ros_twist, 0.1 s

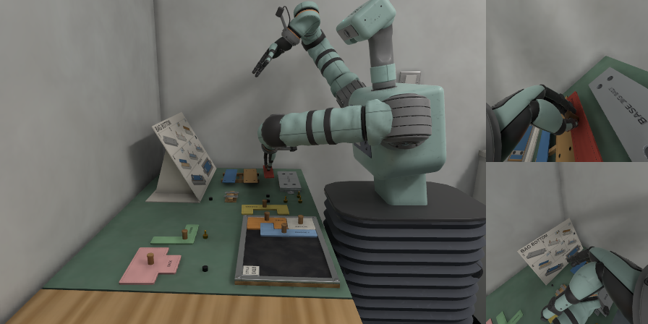R 405 -130 451, 52 50 -70, 39 -86 -33, 81, tips 13 -10 103, 18 89 104, 3 90 105. L 372 -312 71, 4 -23 -97, -19 95 -23, 7, tips 12 -30 104, 20 -48 105, 5 -50 105. Base. Camera 403 1002 433, 5 -97 -25, -100 -5 0

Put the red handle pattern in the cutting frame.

right_twist: {linear: {x: -0.004, y: -0.003, z: 0.001}, angular: {x: 0.00, y: 0.00, z: 0.00}}
right_gripper: {position: 0.081}
right_thumb: {thumb_x: 0.000, thumb_y: 0.000, thumb_z: 0.000}
right_index: {index_x: 0.000, index_y: 0.000, index_z: 0.000}
right_middle: {middle_x: 0.000, middle_y: 0.000, middle_z: 0.000}
left_twist: {linear: {x: -0.010, y: 0.000, z: 0.021}, angular: {x: 0.03, y: 0.05, z: 0.01}}
left_gripper: {position: 0.000}
left_thumb: {thumb_x: 0.000, thumb_y: 0.000, thumb_z: 0.000}
left_index: {index_x: 0.000, index_y: 0.000, index_z: 0.000}
left_middle: {middle_x: 0.000, middle_y: 0.000, middle_z: 0.000}
cmd_vel: {linear: {x: 0.000, y: 0.000}, angular: {z: 0.00}}
